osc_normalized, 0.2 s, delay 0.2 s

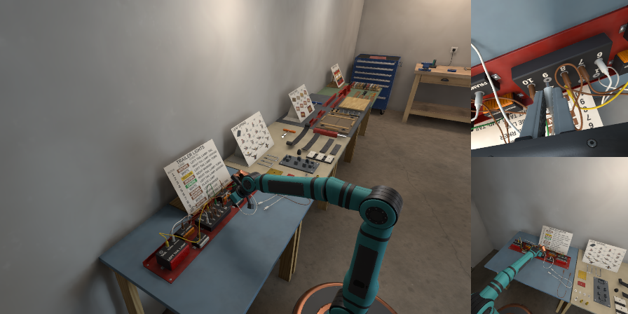R 589 -409 933, 52 -28 -81, 61 78 12, 11. Base. Camera 584 721 1859, -2 -87 -49, -100 4 -1

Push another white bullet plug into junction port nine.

[0.090, -0.062, -0.051, -0.028, -0.011, 0.008, 1.00, 0.000, 0.000, 0.000]
